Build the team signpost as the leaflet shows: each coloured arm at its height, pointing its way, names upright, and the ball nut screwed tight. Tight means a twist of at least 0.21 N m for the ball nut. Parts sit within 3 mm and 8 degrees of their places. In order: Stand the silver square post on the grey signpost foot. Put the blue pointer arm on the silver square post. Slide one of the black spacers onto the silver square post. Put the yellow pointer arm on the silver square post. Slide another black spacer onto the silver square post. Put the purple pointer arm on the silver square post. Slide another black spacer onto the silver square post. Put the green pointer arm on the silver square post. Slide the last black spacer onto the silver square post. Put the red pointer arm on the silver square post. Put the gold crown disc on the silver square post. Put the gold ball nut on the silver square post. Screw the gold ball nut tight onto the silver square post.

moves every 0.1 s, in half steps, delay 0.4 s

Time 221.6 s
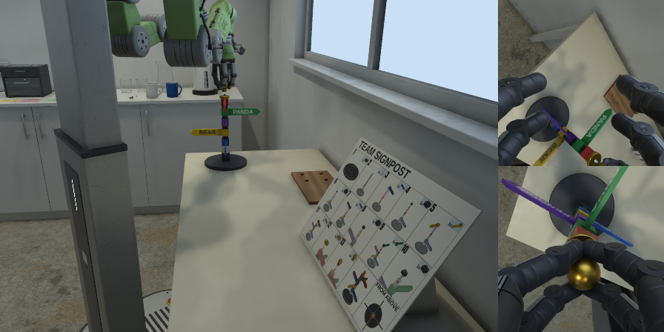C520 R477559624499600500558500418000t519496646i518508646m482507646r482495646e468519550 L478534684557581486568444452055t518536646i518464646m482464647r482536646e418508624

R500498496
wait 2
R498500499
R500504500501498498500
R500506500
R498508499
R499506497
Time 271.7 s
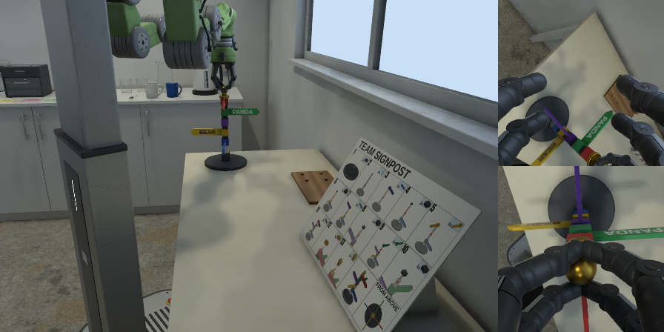C520 R478561624500600501600500498000t519496645i518505645m482504645r482495645e468504546 L478534684557581486568444452055t518536646i518464646m482464647r482536646e418508624

Rt499517489i500474483m500474483r500525484
Rt499499498i500495496m500496496r500504497
Rt499487501i500512501m500513501r500488502
Rt499486502i500514502m500514502r500487502
Rt500488502i500514502m500512502r500487502
Rt500492501i500507501r500490501
Rt500498500i500502500r500496500
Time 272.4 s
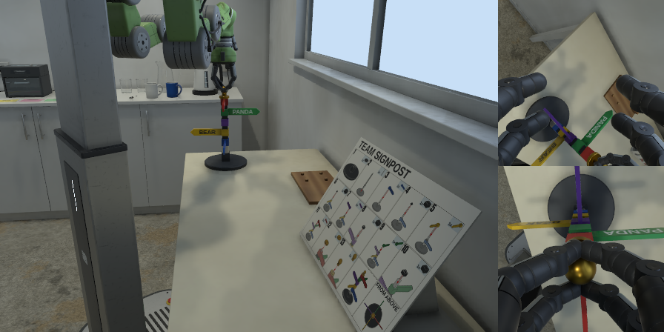C520 R478561624500600500600500499000t519495645i518505645m482505645r482494645e468504547 L478534684557581486568444452055t518536646i518464646m482464647r482536646e418508624

Rt500501500r500500501
Rr500502500
hold
hold
hold
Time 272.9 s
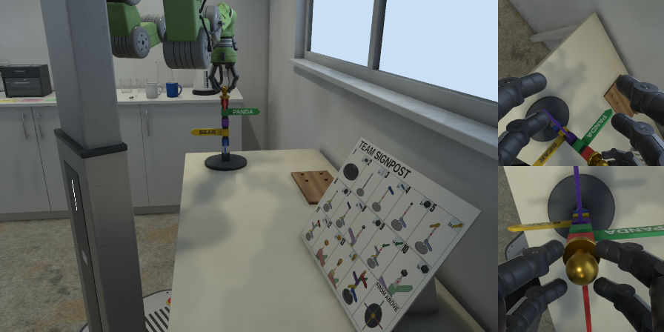C520 R478561624500600500600500499024t519479647i518520646m482519647r482479646e468504547 L478534684557581486568444452055t518536646i518464646m482464647r482536646e418508624

hold
R499500497
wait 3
R499484497
R499466495503498499500
R499450486515490498500
R499446471526480495500
